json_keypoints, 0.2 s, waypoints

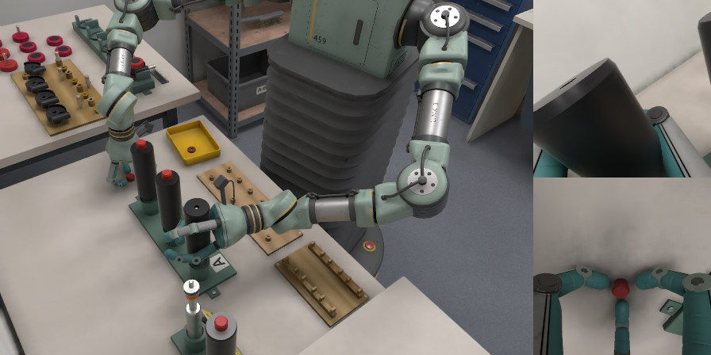R 518 -320 3, 0 0 -100, 41 91 0, 34, tips 0 -25 133, 22 12 133, -22 13 133. L 678 -5 161, 83 -55 1, -55 -83 0, 30, tips 0 -15 123, 19 -14 147, -28 -14 147. Base. Camera 1047 434 871, -61 -39 -69, -59 81 7
{"right": {"points": [517.5, -320.3, 123.3, 506.5, -344.8, 3.3, 528.7, -295.3, 3.4], "thumb": [0.0, -25.3, 132.5], "index": [21.7, 12.4, 132.7], "middle": [-21.7, 12.5, 132.8]}, "left": {"points": [577.6, 61.2, 159.9, 663.6, -26.2, 161.5, 691.5, 15.7, 161.4], "thumb": [0.0, -14.5, 122.7], "index": [18.7, -13.7, 146.9], "middle": [-28.4, -14.2, 146.9]}, "base": [0.0, 0.0, 0.000]}

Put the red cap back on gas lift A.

{"right": {"points": [517.2, -320.0, 123.0, 506.3, -344.4, 3.0, 528.4, -295.2, 3.1], "thumb": [0.0, -24.8, 132.5], "index": [21.4, 12.0, 132.6], "middle": [-21.7, 12.6, 132.8]}, "left": {"points": [577.1, 61.5, 144.9, 661.5, -28.4, 145.6, 692.6, 18.6, 145.4], "thumb": [0.0, -28.0, 110.3], "index": [18.1, 1.8, 144.6], "middle": [-31.6, -5.8, 146.1]}}
